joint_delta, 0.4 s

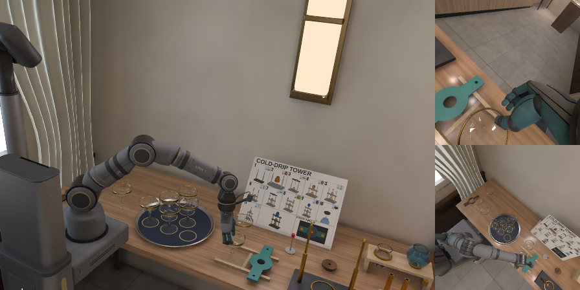R joints 60 42 0 74 -18 63 126, 289 -476 135, 41 -12 -90, -91 -12 -40, 21, tips 12 23 105, 18 56 105, 4 56 105. Torso joints 518. Base. Camera -781 -858 977, 84 37 -39, 43 -90 8

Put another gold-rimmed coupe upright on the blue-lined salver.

R501539513507477461527501t500500500i500500500m500500500 B500500500
